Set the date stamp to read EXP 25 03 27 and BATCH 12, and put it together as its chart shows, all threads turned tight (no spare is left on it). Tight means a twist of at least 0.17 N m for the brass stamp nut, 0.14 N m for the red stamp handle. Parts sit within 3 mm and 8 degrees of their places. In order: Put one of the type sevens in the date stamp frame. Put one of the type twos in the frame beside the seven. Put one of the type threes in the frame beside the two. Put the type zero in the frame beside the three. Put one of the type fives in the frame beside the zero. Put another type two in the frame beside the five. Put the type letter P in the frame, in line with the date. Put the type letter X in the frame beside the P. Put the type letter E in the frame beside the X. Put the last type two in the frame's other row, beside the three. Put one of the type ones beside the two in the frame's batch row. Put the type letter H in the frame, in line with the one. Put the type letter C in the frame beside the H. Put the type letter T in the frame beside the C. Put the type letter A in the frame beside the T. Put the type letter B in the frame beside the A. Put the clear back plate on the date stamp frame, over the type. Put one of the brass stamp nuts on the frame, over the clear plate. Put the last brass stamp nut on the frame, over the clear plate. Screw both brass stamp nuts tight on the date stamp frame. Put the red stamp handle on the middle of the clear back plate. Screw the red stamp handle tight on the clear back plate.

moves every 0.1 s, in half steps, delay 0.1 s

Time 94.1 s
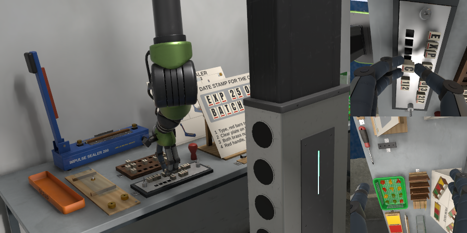C516 R615560724500600500443500582126t500425646i512574647m488574647e596489654 L482638574500600500443500582015t500516646i512484647m488485647e496548480

hold
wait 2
L500510497500504500500
L500520497500506500500
L500526497500506500500
L500528497
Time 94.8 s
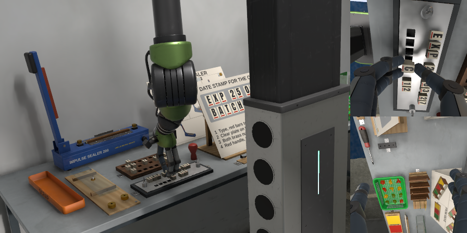C516 R615560724500600500443500582126t500425646i512574647m488574647e596489654 L482639574500600500444500583015t500516646i512484647m488485647e496548480

L499524498
L499522498
hold
hold
L500506497
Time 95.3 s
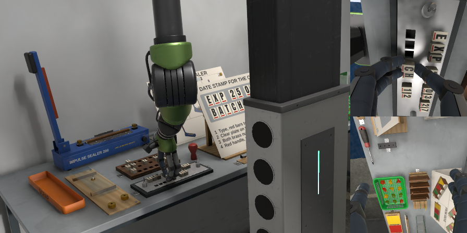C516 R616560724500600500443500582126t500425646i512574647m488574647e596489654 L482643574500600500445500584015t500516646i512484647m488485647e496548482

hold
hold
hold
Lt500497498i500503499m500502499
L500504497t500499500i500501500m500501500
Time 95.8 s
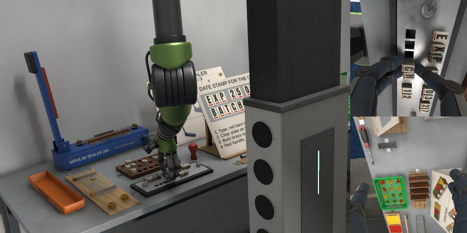C516 R615560724500600500443500582126t500425646i512574647m488574647e596489654 L482644574500600500445500584015t500516646i512484647m488485647e496548482

Lt500501500i500499500m500499500
Lt500502500i500498500m500498500
L499500498t500503500i500496500m500496500
L499496498t500503500i500496500m500496500
L499484498i500498500m500498500
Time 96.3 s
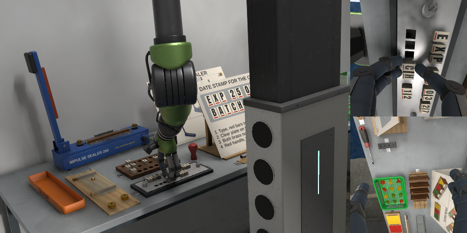C516 R616560724500600500443500582126t500425646i512574647m488574647e596489654 L482644574500600500445500584020t500519646i512482647m488482647e496548482

L500474503
L499466528
L497466561t500500499i500501499
L494474596500498500500
L492486620
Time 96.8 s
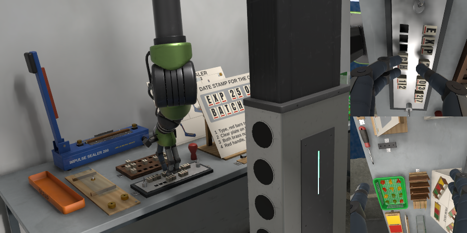C516 R616560724500600500443500582126t500425646i512574647m488574647e596489654 L482638579500600500445500584023t500521646i512481647m488480647e496549483

L492494636500496500500
L491498641
L492502636
L492506623502498499500
L494510596
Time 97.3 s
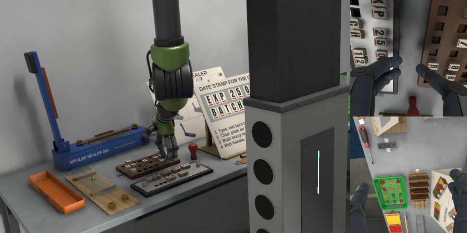C516 R615561724500600500443500582126t500425646i512574647m488574647e596489654 L481638604500600499444500583023t500521645i512481646m488480647e495551507

L495516568
L497524538501498502500
L499530518
L499530506
L500526500
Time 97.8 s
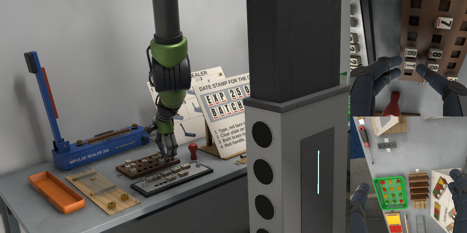C516 R616561724500600500443500582126t500425646i512574647m488574647e596489654 L480641615500600500443500582023t500521645i512481646m488480647e494548522

hold
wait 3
L499502498
hold
hold
hold
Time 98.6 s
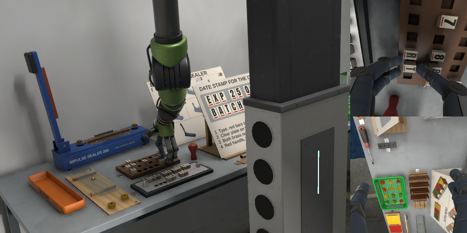C516 R616561724500600500443500582126t500425646i512574647m488574647e596489654 L480644616500600500443500582023t500521645i512481646m488480647e494548525

L498502501
hold
hold
hold
hold
Lt500500501
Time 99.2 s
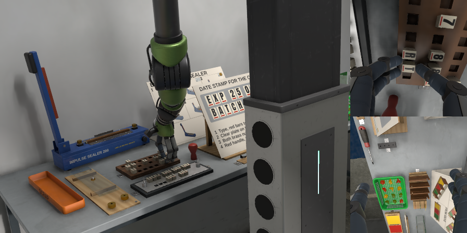C516 R616560724500600500443500582126t500425646i512574647m488574647e596489654 L480644616500600500443500582022t500520645i512481646m488480647e494548525

Lt500496500i500504500m500506499
hold
Lt500495500i500504500m500506499
Lt500501500i500501500m500501500
Lt500498499i500502499m500502499
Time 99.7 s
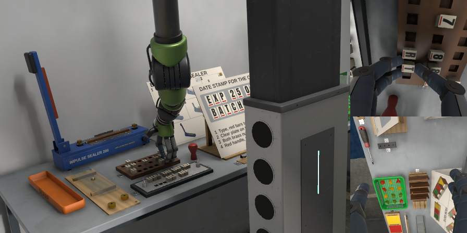C516 R616560724500600500443500582126t500425646i512574647m488574647e596489654 L480644616500600500443500582015t500517646i512483647m488485647e494548525

hold
L499496498t500496499i500503499
L499484498
L500470497
L500458497
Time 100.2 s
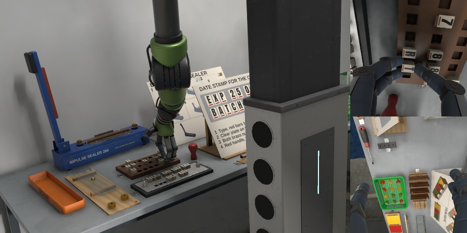C516 R616561724500600500443500582126t500425646i512574647m488574647e596489654 L479643616500600500443500582015t500516645i512484646m488485646e494548525

L500456487
L500464474
L497474451
L497484424
L496490401
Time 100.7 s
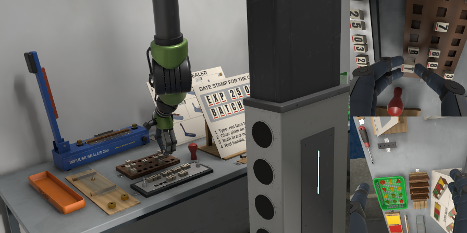C516 R616561724500600500443500582126t500425646i512574647m488574647e596489654 L479636612499600500443500582015t500516645i512484646m488485646e494549518

L497496383
L497500373
L498502367
L497504370
L498506374
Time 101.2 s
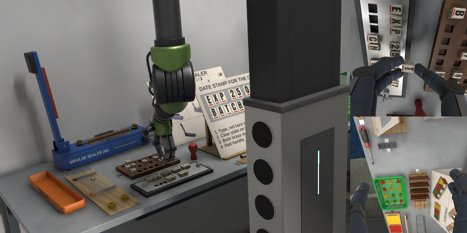C516 R616560724500600500443500582126t500425646i512574647m488574647e596489654 L479635590500600500443500582015t500516645i512484646m488485646e495550497

L498512390
L498520410
L498524436
hold
hold
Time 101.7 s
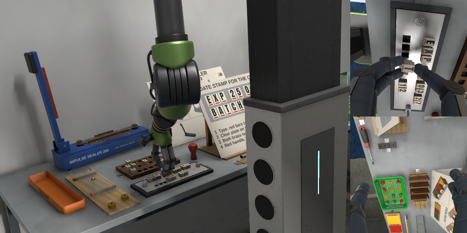C516 R616560724500600500443500582126t500425646i512574647m488574647e596489654 L479637572500600500443500582015t500516645i512484646m488485646e497548480

hold
hold
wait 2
L502510496
L502520496500502500500
L502526496
